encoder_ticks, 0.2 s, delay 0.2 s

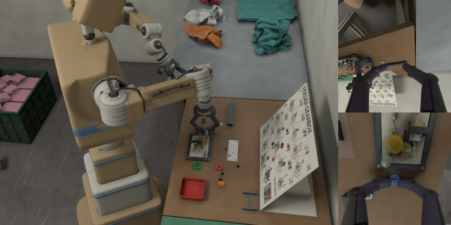R joints 89 -3 -119 69 -62 7 14, 408 -82 6, 0 0 -100, -88 48 0, 13, tips 0 -15 130, 0 14 131. L joints 71 43 -87 123 -48 -36 15, 409 113 108, 46 -46 -76, 71 71 0, 35, tips 0 26 146, 0 -25 147. Torso joints 496. Base. Camera -66 -1200 1196, 21 72 -66, 94 -33 -7
3057,2011,692,2838,1346,2131,2204,13,0,-15,130,0,14,131,2858,2537,1062,3450,1500,1637,2219,35,0,26,146,0,-25,147,496,0,0,2048

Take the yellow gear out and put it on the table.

3082,2025,706,2874,1330,2135,2208,13,0,-15,130,0,15,131,2858,2537,1062,3450,1500,1637,2219,34,0,26,146,0,-25,147,496,0,0,2048
